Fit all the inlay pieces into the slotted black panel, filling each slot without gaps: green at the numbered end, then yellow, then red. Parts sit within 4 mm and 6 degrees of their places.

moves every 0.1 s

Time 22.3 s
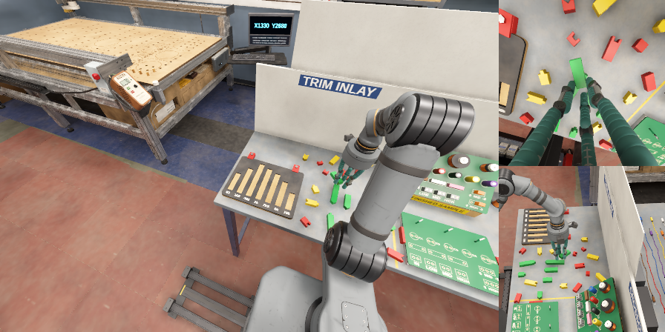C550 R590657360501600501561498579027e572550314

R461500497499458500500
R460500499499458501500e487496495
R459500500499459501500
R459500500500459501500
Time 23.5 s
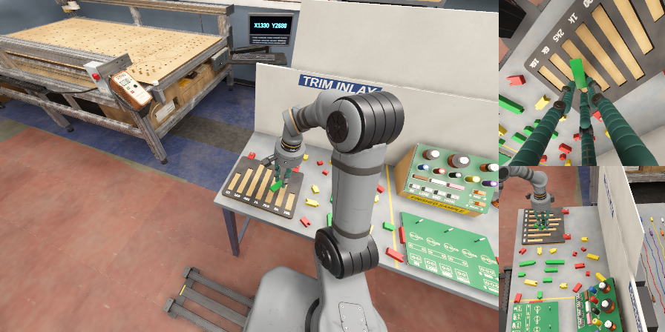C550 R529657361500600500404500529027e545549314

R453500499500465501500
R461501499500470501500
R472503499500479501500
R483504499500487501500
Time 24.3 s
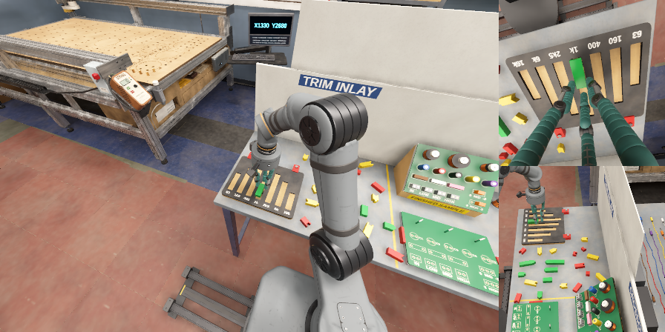C550 R512660360499600499401499486027e534552317

hold
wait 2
R501500501501499500500
R501501501
R500503501
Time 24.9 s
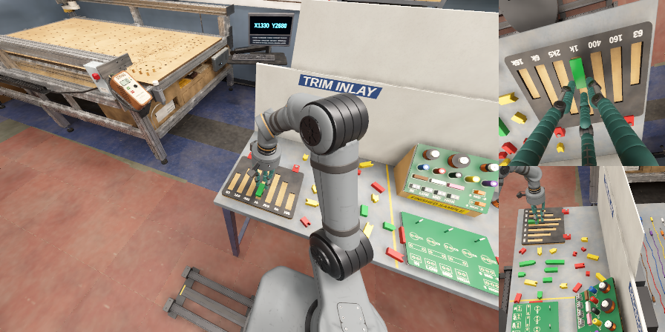C550 R512660361499600500401499485027e535552317

R500505500
R500507500
R500508500
R500508500
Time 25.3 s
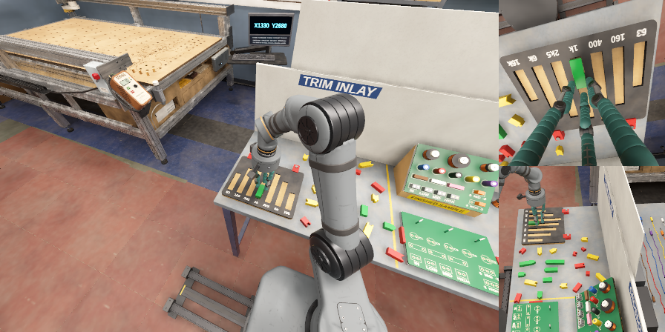C550 R512663361499600500401499485027e534553319

R500507500
R499504499
hold
R499500499
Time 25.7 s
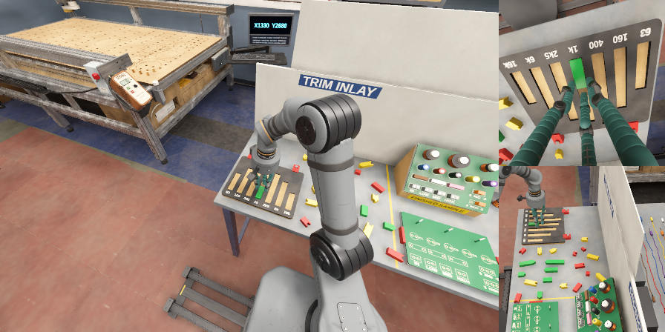C550 R512665360499600500401499485027e533554319

hold
hold
R500500499500499500505
hold
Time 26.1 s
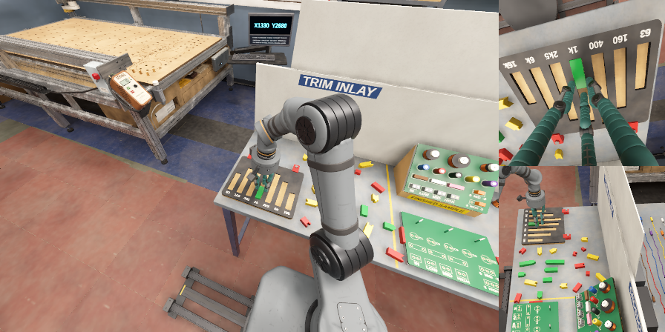C550 R512665360499600500401499484029e533553319

R500500500
hold
hold
hold
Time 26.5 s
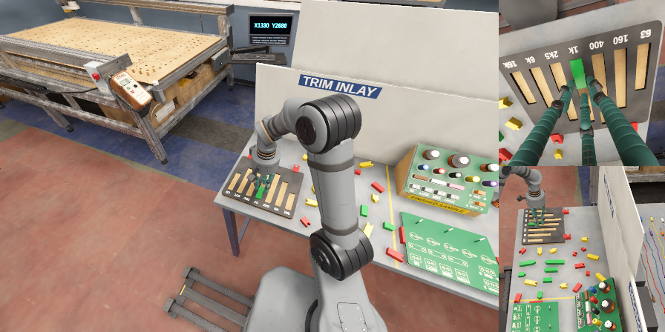C550 R512665360499600500401499484032e533553319

R500496500
R500492500
R501487500
R504485499
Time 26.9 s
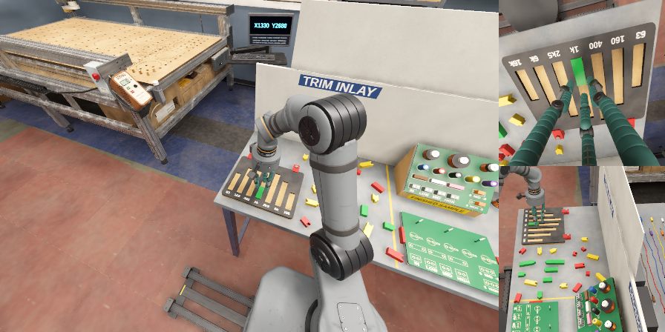C550 R512661360499600500401499484032e534552317

R514490496
R526496494499501500508
R539499491
R549500489
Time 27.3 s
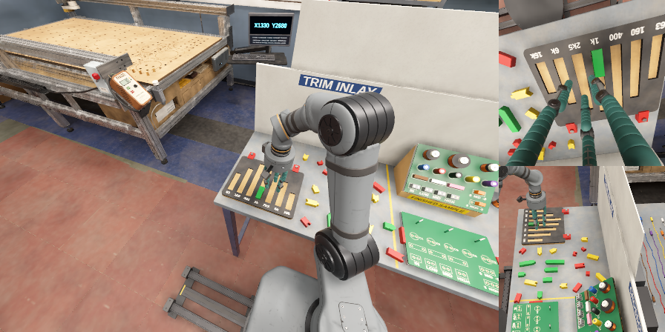C550 R526659357499600500401499485040e542549314

R552500488
R553500487500501500500
R553500487
R552500488
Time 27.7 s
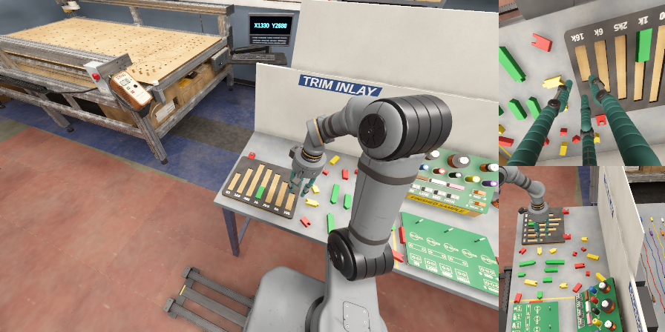C550 R549659352498600500401499486040e556547308

R552500488
R552500488
R553500488
R553500488500501499500
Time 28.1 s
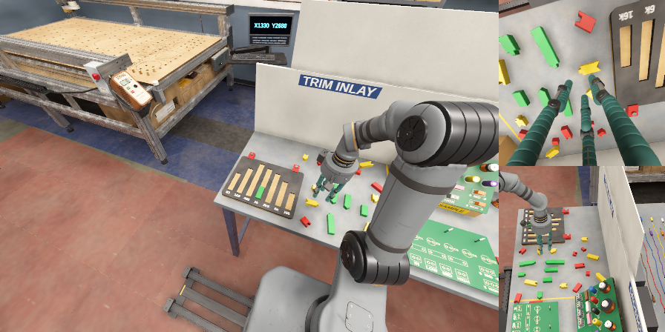C550 R573659346498600500401498486040e569546302

R552500488
R552500488
R552500488
R551500488500501500500
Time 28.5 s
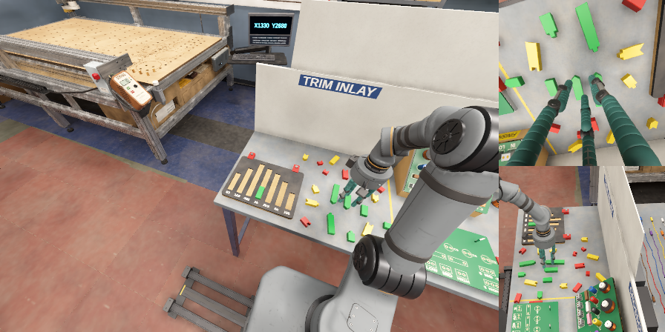C550 R596659341498600500401499486040e581546298

R546502489
R539504491
R527506494
R517506496
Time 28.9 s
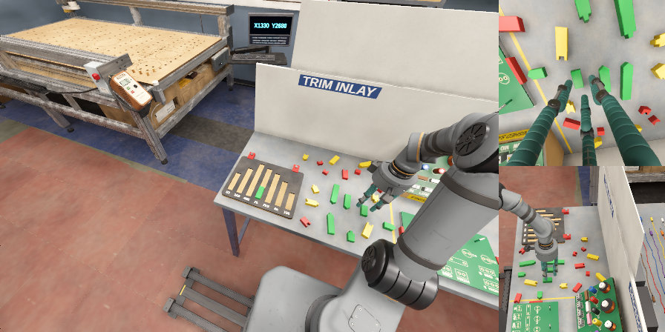C550 R610661337498600500401498487040e591548297

R508504499
R503502500
hold
hold
hold
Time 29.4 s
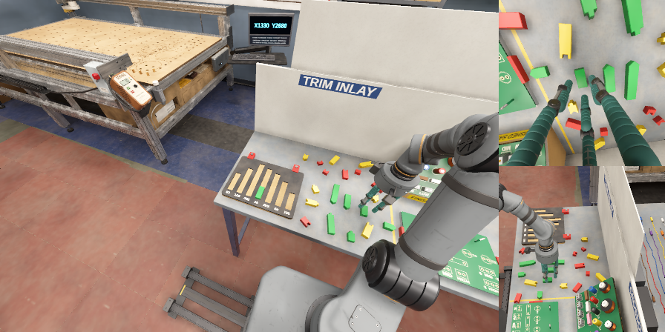C550 R612662337499600500401499487040e592549298

R499502500499501499500
R499504500
R500507500500501500500
R500509500500501500500
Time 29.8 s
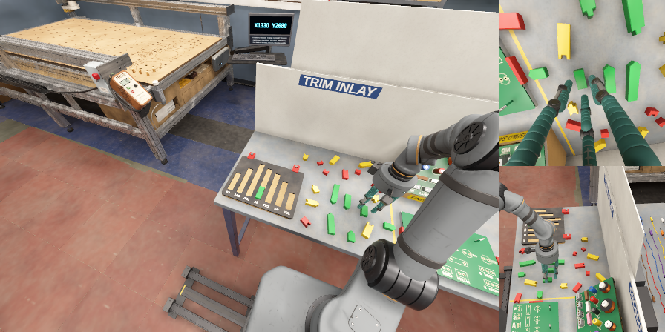C550 R612663337499600499401499488040e593549299

R501510500
R500509500
R500506500
R500502500
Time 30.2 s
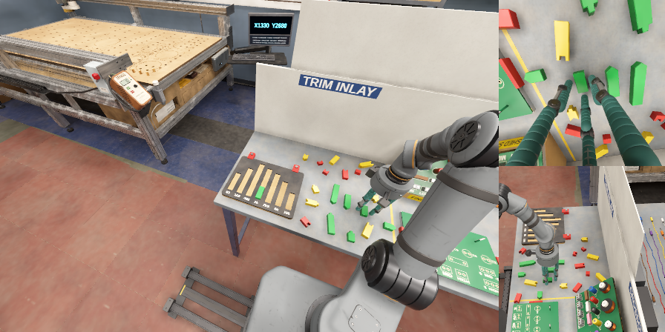C550 R612667337499600499401499489040e594550301

hold
R500500500500500500484
hold
hold
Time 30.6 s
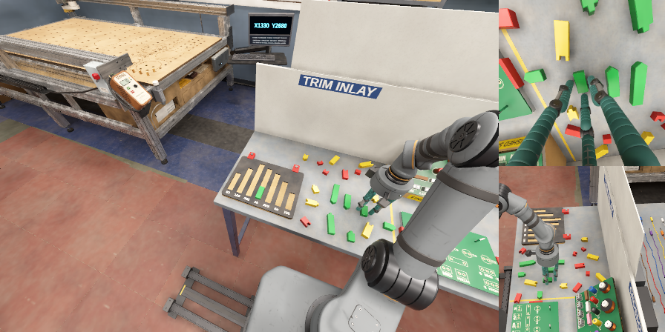C550 R612667337499600499401499489032e594550301

hold
hold
hold
hold
R499497500
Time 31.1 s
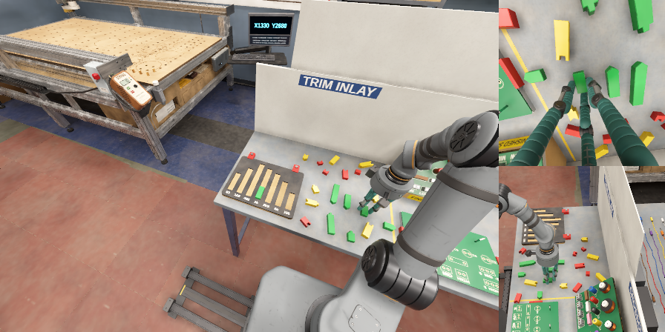C550 R612667337499600499401499489027e594550301

R499493500
R500488500
R500485500
R500487500
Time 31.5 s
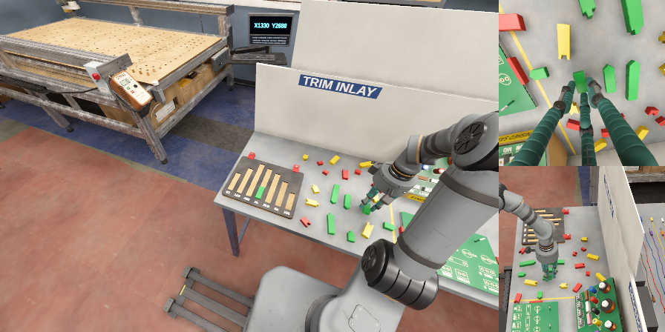C550 R612662337499600500401499489027e592549299

R500492500
hold
R500499500
hold
hold
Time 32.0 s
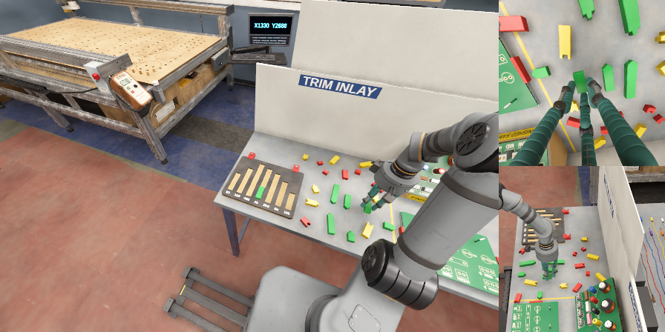C550 R612660337499600499401499489027e591548297

R496498501
R490496503
R476493506
R462492508
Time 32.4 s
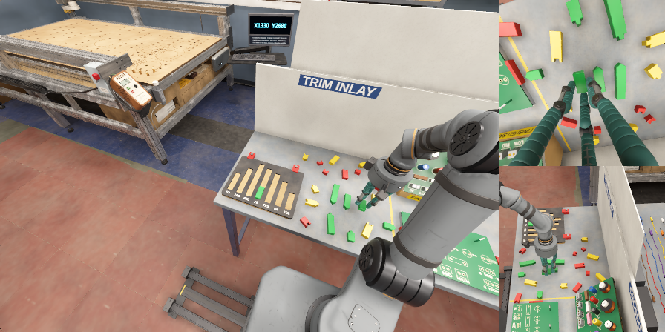C550 R604658339499600500401499489027e588547297

R453494510
R448497511
R447499512500499500500
R448500512
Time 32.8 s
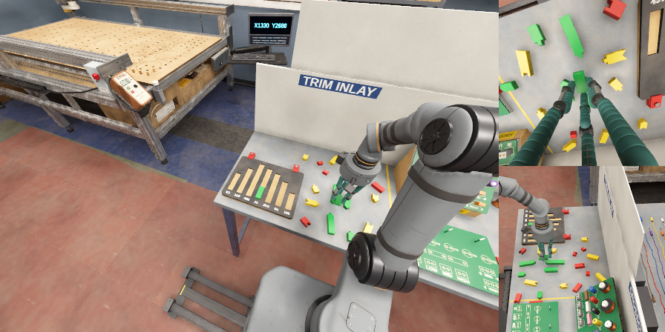C550 R582657344500600500401500488027e576545298

R448501512500499501500
R447500512
R447500512
R447500512
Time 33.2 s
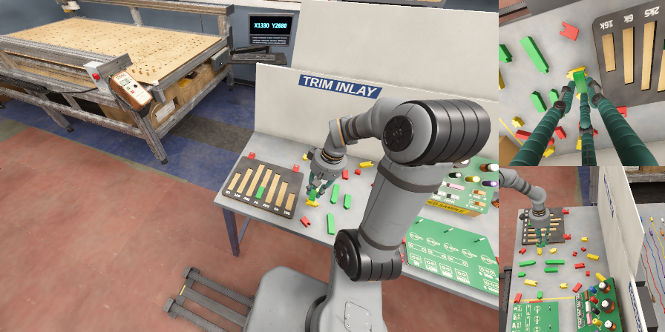C550 R558657349500600499401500488027e564545303

R447500512500499501500
R448500512
R448500511
R448500512
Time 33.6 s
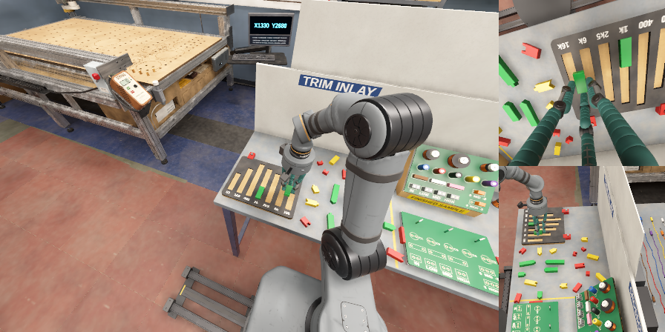C550 R535657354500600499401500487027e550547309

R447500512
R447500512501499501500
R448500512
R448499512
